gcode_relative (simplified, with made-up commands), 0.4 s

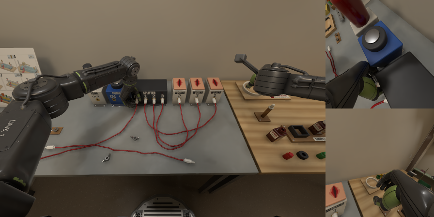R 536 -366 220, 45 -9 -89, 56 -75 36, 24, tips 15 27 124, 21 67 125, 4 67 125, -12 67 121, -27 69 109. L 598 139 48, 6 -45 -89, 2 -89 45, 17, tips 15 -33 124, 21 -64 125, 4 -65 125, -12 -64 122, -28 -65 109. Base. Head 0 50. Camera 102 -1 574, 64 0 -77, 0 -100 0

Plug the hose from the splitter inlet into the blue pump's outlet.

T1 G91 G1 X-0.5 Y-0.3 Z0.2 A0.0 B0.0 C0.0 S24.8
T2 G91 G1 X0.1 Y-0.1 Z0.6 A0.0 B0.0 C0.0 S25.4
T2 M100 (thumb) 0.2 -0.4 0.1
T2 M100 (index) 0.2 -0.4 -0.1
T2 M100 (middle) 0.9 0.0 -0.2
T2 M100 (ring) -0.6 -1.5 0.7
T2 M100 (little) -0.1 -2.5 0.0
